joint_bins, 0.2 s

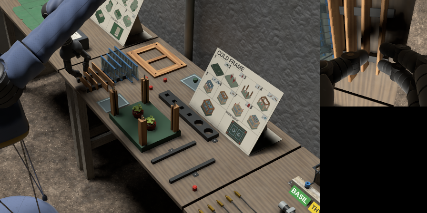R joints 119 -5 -115 123 -62 -4 34, 550 168 866, 30 0 -95, -95 0 -30, 15, tips 0 -19 177, 15 18 178, -15 18 178. Torso joints 595. Base. Camera -245 -1785 2237, 43 67 -61, 84 -54 -1

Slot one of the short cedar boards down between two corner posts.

121 126 124 127 129 123 128 17 128 132 128 128 125 128 128 124 128 128 128 128 128
